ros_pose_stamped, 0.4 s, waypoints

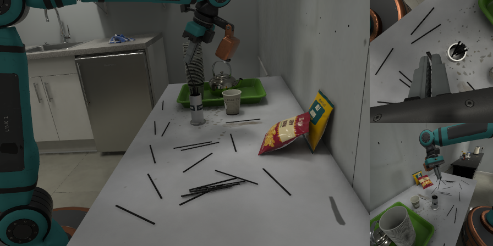R 416 468 246, -48 -1 -88, 6 100 -4, 4. Camera 857 -414 431, -44 81 -38, 89 44 -11
pose: {position: {x: 0.4158, y: 0.4680, z: 0.2463}, orientation: {x: -0.035, y: -0.968, z: 0.013, w: 0.249}}
gripper: {position: 0.0041}

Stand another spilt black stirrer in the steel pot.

pose: {position: {x: 0.4161, y: 0.4903, z: 0.2363}, orientation: {x: -0.018, y: -0.949, z: 0.006, w: 0.315}}
gripper: {position: 0.0060}
